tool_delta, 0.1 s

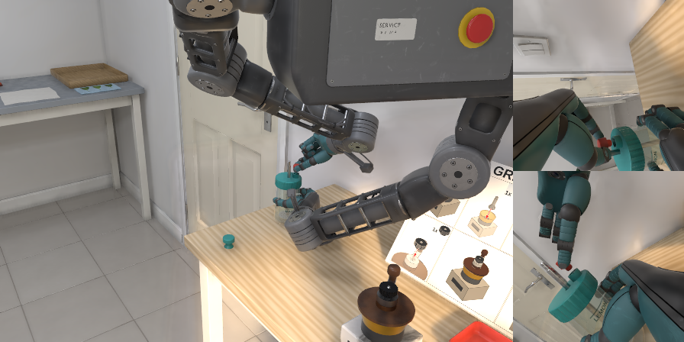R 91 567 1084, -54 24 80, 83 -1 56, 59, tips 15 10 124, 21 83 125, 4 84 125, -12 85 121. L 115 474 1086, -76 63 13, -17 -1 -98, 5, tips 17 -32 125, 15 -60 126, 6 -44 67, -10 -42 60. Base. Camera 635, 0 41 91, 100 -1 0

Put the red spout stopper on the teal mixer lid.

R500500500500500500485t501519498i500490499m500495500r500498500 L506500505500499500495t500494498i501507498m500500500r500500500 B500500500
